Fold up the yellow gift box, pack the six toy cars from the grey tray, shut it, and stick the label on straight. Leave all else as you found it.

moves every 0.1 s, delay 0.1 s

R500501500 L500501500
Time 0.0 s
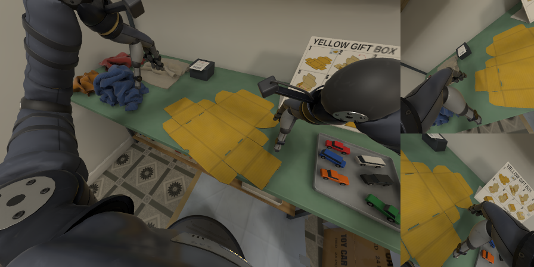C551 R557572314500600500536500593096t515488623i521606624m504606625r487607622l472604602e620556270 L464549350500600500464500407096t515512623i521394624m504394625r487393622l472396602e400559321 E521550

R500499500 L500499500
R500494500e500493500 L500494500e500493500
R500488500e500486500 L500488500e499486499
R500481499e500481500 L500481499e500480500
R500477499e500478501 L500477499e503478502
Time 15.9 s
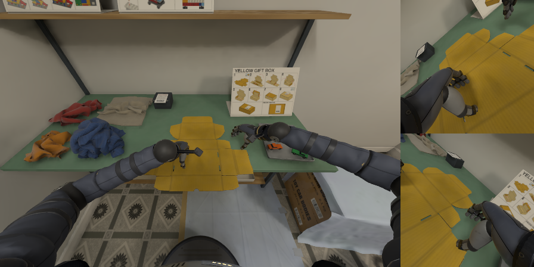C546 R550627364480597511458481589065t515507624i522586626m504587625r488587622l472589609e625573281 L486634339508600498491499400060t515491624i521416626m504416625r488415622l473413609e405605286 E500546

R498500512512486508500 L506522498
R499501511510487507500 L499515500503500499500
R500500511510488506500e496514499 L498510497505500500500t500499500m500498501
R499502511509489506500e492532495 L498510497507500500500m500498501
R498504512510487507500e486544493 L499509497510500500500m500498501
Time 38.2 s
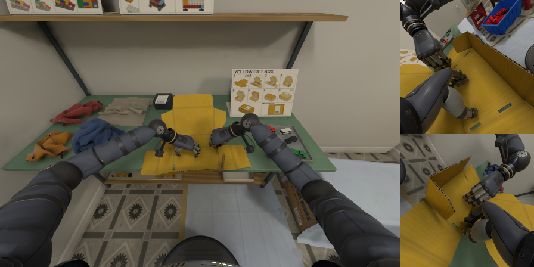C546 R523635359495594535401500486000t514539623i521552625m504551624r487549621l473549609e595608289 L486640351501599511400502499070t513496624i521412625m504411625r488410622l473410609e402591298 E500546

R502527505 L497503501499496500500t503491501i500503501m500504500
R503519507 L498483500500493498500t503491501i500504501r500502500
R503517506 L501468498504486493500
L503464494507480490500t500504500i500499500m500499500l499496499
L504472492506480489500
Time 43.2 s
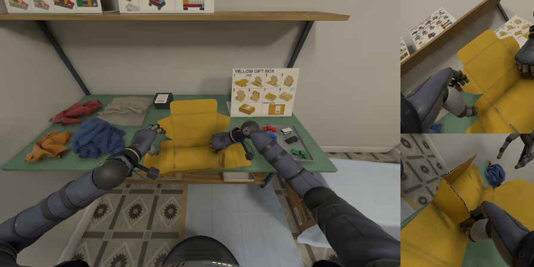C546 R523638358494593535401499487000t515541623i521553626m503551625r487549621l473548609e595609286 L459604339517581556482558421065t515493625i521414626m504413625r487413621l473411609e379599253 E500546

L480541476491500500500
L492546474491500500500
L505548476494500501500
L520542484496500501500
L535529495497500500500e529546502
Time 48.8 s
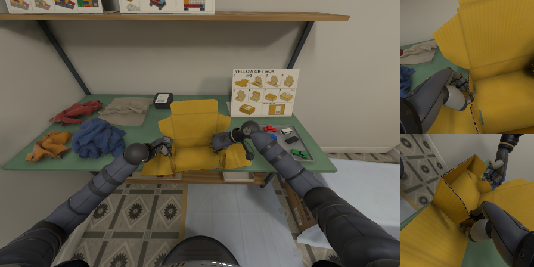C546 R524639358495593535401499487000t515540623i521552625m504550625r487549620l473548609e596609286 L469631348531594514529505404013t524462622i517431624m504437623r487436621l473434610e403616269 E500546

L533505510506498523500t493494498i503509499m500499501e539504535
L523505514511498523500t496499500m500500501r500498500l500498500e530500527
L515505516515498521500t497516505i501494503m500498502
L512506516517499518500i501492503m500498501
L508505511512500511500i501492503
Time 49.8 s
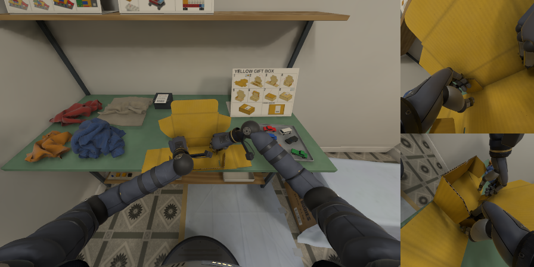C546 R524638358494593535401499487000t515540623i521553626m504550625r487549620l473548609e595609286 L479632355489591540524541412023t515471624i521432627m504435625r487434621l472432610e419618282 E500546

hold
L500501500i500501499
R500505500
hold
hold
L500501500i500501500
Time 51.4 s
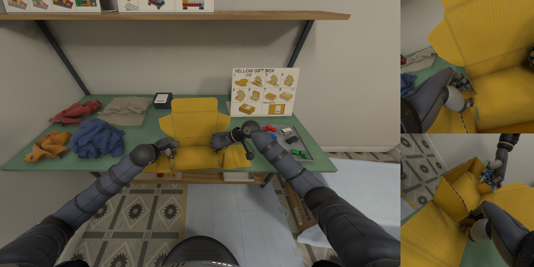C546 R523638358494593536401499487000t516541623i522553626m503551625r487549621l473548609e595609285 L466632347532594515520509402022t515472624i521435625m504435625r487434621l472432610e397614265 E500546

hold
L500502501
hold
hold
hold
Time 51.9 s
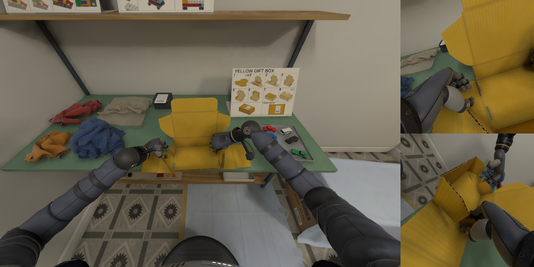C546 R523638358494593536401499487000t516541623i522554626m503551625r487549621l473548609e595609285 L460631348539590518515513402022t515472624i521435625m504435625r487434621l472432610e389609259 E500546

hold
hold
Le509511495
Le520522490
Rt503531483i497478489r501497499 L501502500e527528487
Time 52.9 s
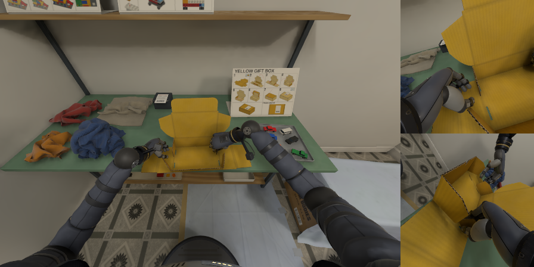C546 R523638358494593536401499487000t516541623i522554626m503551625r488549621l473548609e595609285 L461631348539590518515513402022t515471624i521435625m504435625r487434621l472432610e407625252 E500546

Le544518492
Le544515494
L500502500e531509496
Le513503499
hold
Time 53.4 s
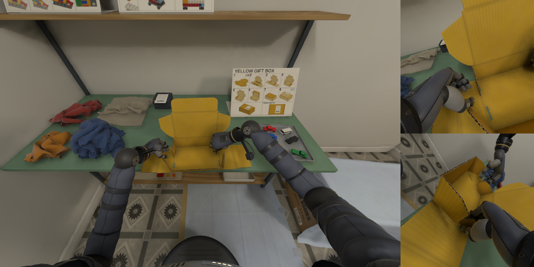C546 R523638358494593536401499487000t516541623i522553626m503551625r488549621l473548609e595609285 L461632348539590518515513402022t515471624i521435625m504435625r487434621l472432610e428633248 E500546

hold
hold
hold
R500512500 L480498502
R500518500 L463496503501502500500t500504500i500496500m500496500r500496500l500496500
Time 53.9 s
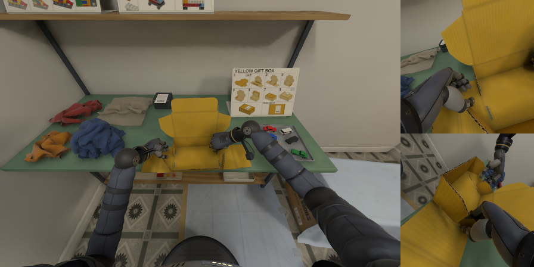C546 R523638358494593536401498487000t516541623i522553626m504551625r488549621l473548609e595609285 L458631348539591518515513402022t515471624i521435625m504435625r487434621l472432610e427633248 E500546

R501517500t504531483i497479490 L468497498504512502500
L483499492508523504500
L491499490510528505500
L492499489510529505500e464485490
L491500489510529505500e469484493
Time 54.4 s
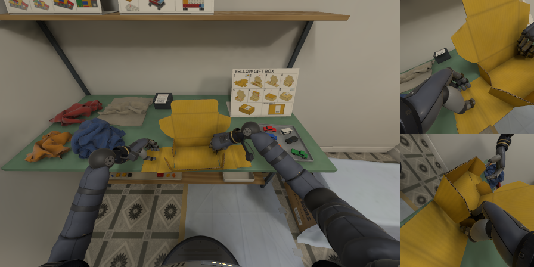C546 R523639358493593537401498487000t516540623i522553626m504550625r488548621l473548609e595610285 L448629344539591516481525405029t515475624i521431625m504431625r487430621l472429610e411628245 E500546

L492499489511529505500e472484497
L492499489510529505500e476484500
L492500489510529505500e480486504
L492499490510529505500e484488507
L492500489510529505500e488490510
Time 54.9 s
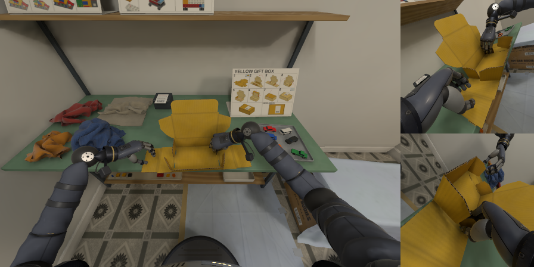C546 R523638358493593537401498487000t516540623i522553626m504550625r488548621l473548609e595610285 L443628337537592514434537435030t515475624i521431625m504431625r487430621l472428610e397619244 E500546

L489502489510529502500
L486507489510528497500
L480515490508525489500
L476523491506521482500
L478533494504517480500
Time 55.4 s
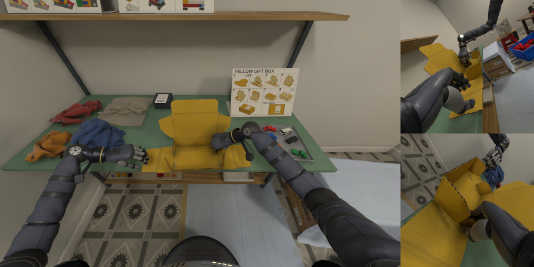C546 R523638358493593537401498487000t516540623i522553626m504550625r488548621l473548609e595610285 L435630330550586510416551481030t515475624i521431625m504431625r487430621l472428610e393616248 E500546

L484539496503513484500
L500528500501507491500
L515512503
L522504505
L522500505
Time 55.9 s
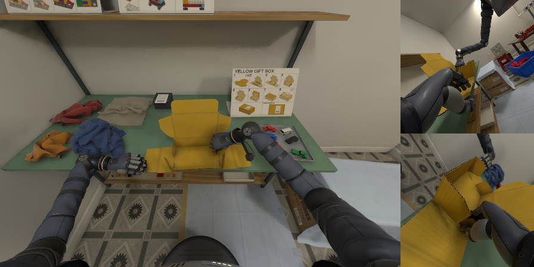C546 R523638358493593537401498487000t516540623i522553626m504550625r488548621l473548609e595610285 L435641328567574505426567496030t515475624i521431625m504431625r487430621l472428610e399619254 E500546

L515485505
L507469505500500500500
L507462506
L511463507500500499500
L516464508
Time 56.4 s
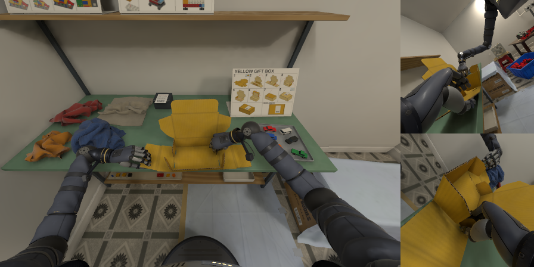C546 R523638358493593537401498487000t516540623i522553626m504550625r488548621l473548609e595610285 L442628330567574504426567496031t515476624i521431625m504431625r487430621l472428610e399619255 E500546

L521467508500500498500
L526470508
L529474508499500497500
L532478508t499498500
L536483508500500497500
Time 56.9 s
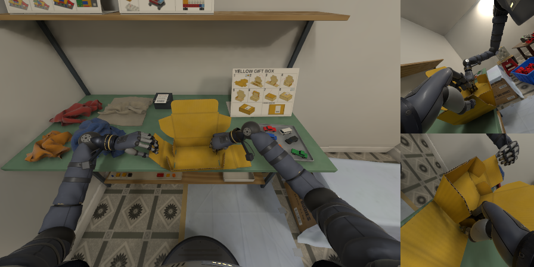C546 R523638358493593537401498487000t516540623i522553626m504550625r488548621l473548609e595610285 L456609334569572504428569496031t515477624i521431625m504431625r487430621l472428610e402619262 E500546

L539488508500500497500t499497500
L539493507500500497500
L536500506500499497500
L532507505
L524515504500500500500
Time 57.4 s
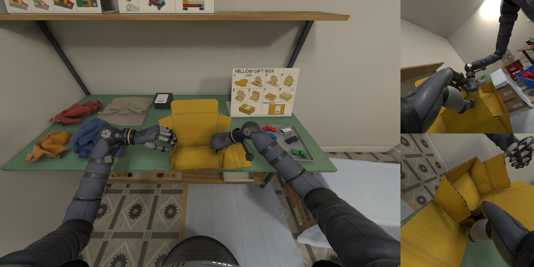C546 R523638358493593537401498487000t516540623i522553626m504550625r488548621l473548609e595610285 L474605336572569504431572496029t515475625i521431625m504431625r487430621l472428610e410622266 E500546

L514521503500500503500
L500525502499500509500
L489525502499500513500t500502500
L489517502499500510500t500504500
Lt500505500
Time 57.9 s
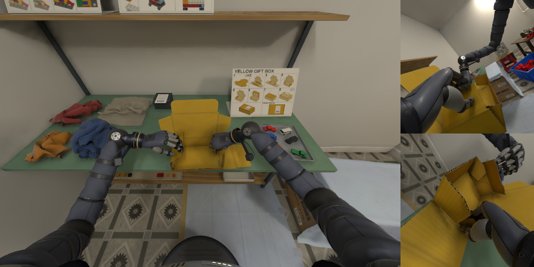C546 R523638358493593537401498487000t516540623i522553626m504550625r488548621l473548609e595610286 L475615336562578504422563496027t515472624i521430625m504431625r487430621l472428610e410622266 E500546

hold
hold
L499502506501500504500r500499500l500499500
L496502510503499508500
L495501512503499510500
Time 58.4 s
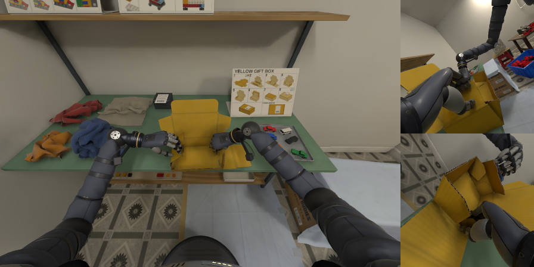C546 R523638358493593537401498487000t516540623i522553626m504550625r488548621l473548609e595610286 L474615338557582506418557497031t515476624i521430625m504431625r487430622l472428610e408620268 E500546

L495501511502499509500t500503500i500497500m500497500r500497500l500497500
L496502507501498506500
L497504503499496502500t500504500i500494500m500495500r500496500l500496500
L498505501498494501500i499494500l500497500
L498505501499494501500t501504500i499493500m500496500r500496500l500496500
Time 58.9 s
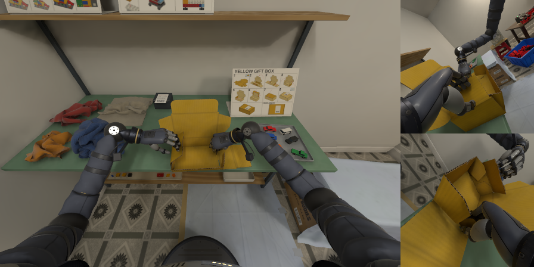C546 R523638358493593537401498487000t516540623i522553626m504550625r488548621l473548609e595610285 L472616340549587509414550493038t514480624i521427625m504427625r487426622l472424610e406618270 E500546

L499505500499494500500t501504500i499492500m500496500r500496500l500496500
L499505500498494500500t500505500i500492500m500496500r500496500l500496500
L499505500498495500500t500504500i500492500m500496500r500496500l500496500
L499505500498495500500t500504500i500492500m500496500r500496500l500496500
L498505500498495501500t500504500i500491500m500496500r500496500l500496500
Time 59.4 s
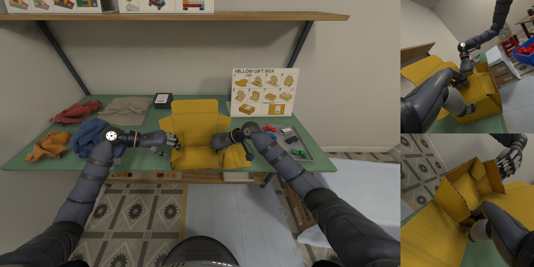C546 R523638358493593537401498487000t516540623i522553626m504550625r488548621l473548609e595610285 L470617339548587512415549483051t515485624i520419625m504421625r487420622l472418610e405619265 E500546

L498505500498494501500t500504500i500492500m500496500r500496500l500497500
L499504500498494500500t500505501i501492500m500496500r500496500l500496500
L499505499498494500500i501494500m500496500r500496500
L499506499498493498500t500505500i501493500m500496500r500496500l500496499
L499507498499492496500t500504500i501494500m500496500r500496500l500497499
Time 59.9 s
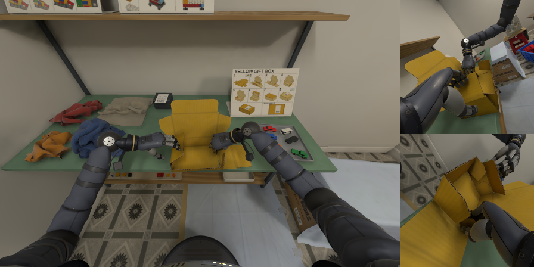C546 R523638358493593537401498487000t516540623i522553626m504550625r488548621l473548609e595610285 L469618337547587514417549472065t515492625i521410625m504414625r487414622l472412610e403620260 E500546

L500507498499491495500t500505500i500494500m500496500r500495500l500496499
L500506497499491495500t500505500i500494499m500495500r501495500l500495498
L500506497499491495500t500504500i500495499m500495500r501496500l500496498
L500507497500490495500t500505500i500495499m500494500r500495500l500495498
L501507497500490495500i500496500
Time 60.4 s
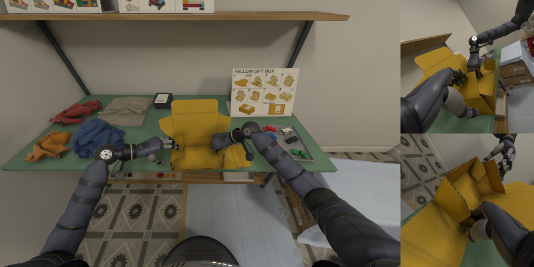C546 R523638358493593537401498487000t516540623i522553626m504550625r488548621l473548609e595610285 L469620335552582523430557457081t515499625i521401624m504407625r488406622l472405607e406625247 E500546

L501507498500491495500t500504500i500496500m500496500r500495500l500497499
L502507498500491495500t500504500m500497500l500498499
L501508497500490495500t500505500i500497500m500495500r500495500l500497498
L502507496500490495500l500497498
L503507497500490495500t500503500i500498500m500496500r500496500l500496498
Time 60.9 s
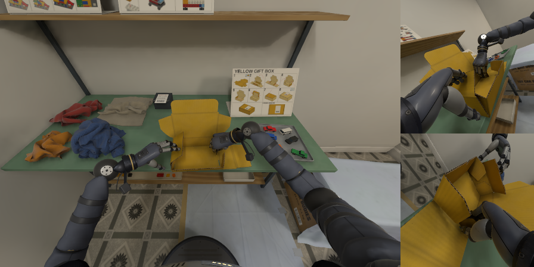C546 R523638358493593537401498487000t516540623i522553626m504550625r488548621l473548609e595610285 L469622333555577532443563447094t515506625i521395624m504401625r488400622l472403606e410628237 E500546

L505507497500487495500t500502500i500501500
L507507495499483495500i500501500m500498500r500498500l499496498
L509506494497479495500
L511505494497475494500t500501500i500503501m500499500r500499500e549505461
L513504494497473494500l500498499e558500461
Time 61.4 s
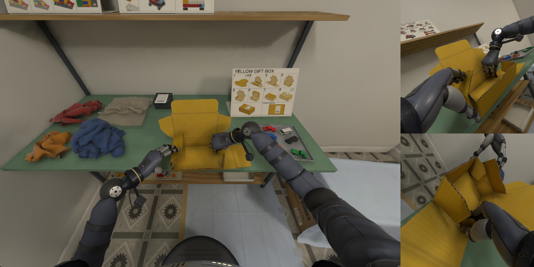C546 R523638358493593537401498487000t516540623i522553626m504550625r488548621l473548609e595610286 L472623330551572547469566432096t515509624i521393623m504397625r487397622l472399604e424631221 E500546

L512504496498475494500t500499500i500506502r500502500l501500500e564496465
L508504500500484496500t500494502i500509503m500501500l500501500e541495479
L504504503502493498500t500489503i500511503m500503500r500504500l500503501e509497492
L501504505503498499500t501481503i500514503m500506500e492499499
L501504505503500500500t501480502i499514502m500506500r500505500l500502502e490500500
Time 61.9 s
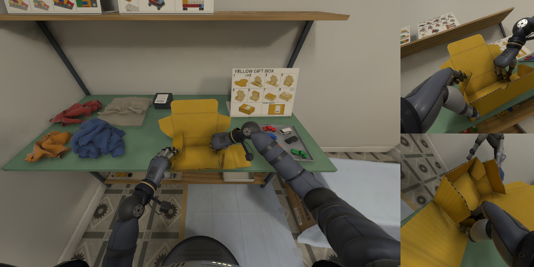C546 R523638358493593537401498487000t516540623i522553626m504550625r488548621l473548609e595610286 L476623329540568562497569427088t515502626i521399625m504399625r488400622l472401605e446630207 E500546

L502504505503500500500t501473500i499518502m500507500e492500501
L502503505503499499500t501472497i499519501m500507500r500503500l500502502
L501503505504499499500t501485499i500513501m500504501
L501503505504499499500t500492497i500520497m500512500r500506500l500506502
L501503505503499499500t500493495i501520496m500519498r500514500l500513503
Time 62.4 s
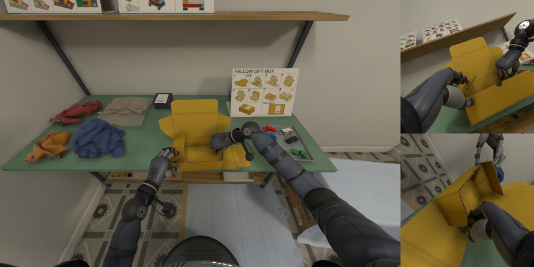C546 R523638358493593537401498487000t516540623i522553626m504550625r488548621l473548609e595610285 L476623330540562567499574433045t516472626i520416628m504408626r488404622l472405607e442630206 E500546

L501503505503499499500t499496497i501512498m500512499l499507502
L501503506504499499500t500498500i500495501m500495500r500499500l500497499
L501502506504499498500t500495502i499491502m500489501r500492500
L502502506504499498500t501497502i499491502m500489501r500490500l500492497
L503502507504499499500t501498501i500494501m500493501r500493500l499493497
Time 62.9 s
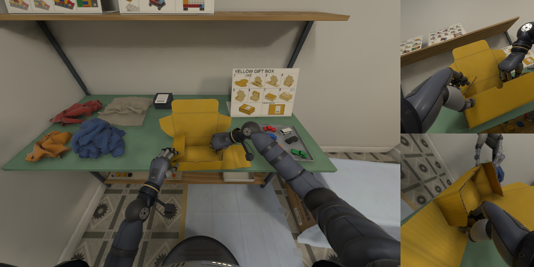C546 R523639359493593537401498487000t516540623i522553626m504550625r488548620l473548609e595610286 L476623331540556572503578438042t515474626i520420627m504414625r488409622l473411609e440630206 E500546

R501517500 Lt501500500i500496501m500494501r500495500l499493497
Lt501506499i500495501m500491500r500492500l500492497
L501503504t501515498i501484498m500494499l500493497
Lt500523497i502481496m500498499r500498500l499495498
Lt499517497i502482494m500503499r500503500l499500500
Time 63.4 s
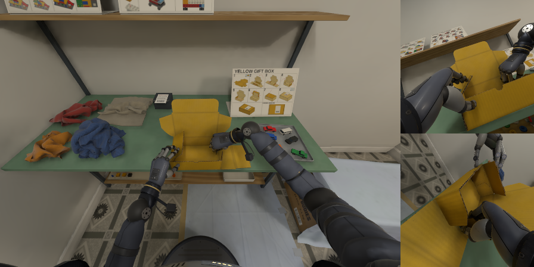C546 R523638359493593537401498487000t516540623i522553626m504550625r488548620l473548609e595610285 L477623332540554574503580440065t516484625i520405627m504403626r488399622l473404607e439630207 E500546

Lt499506499i501492498m500507500r500507500l499505502
Li501500500m500499500r500505500l500501500
Lt500491501i500506502m500499500
Ll500497499
Lt500492500i500506502m500502500r500501500l500499500
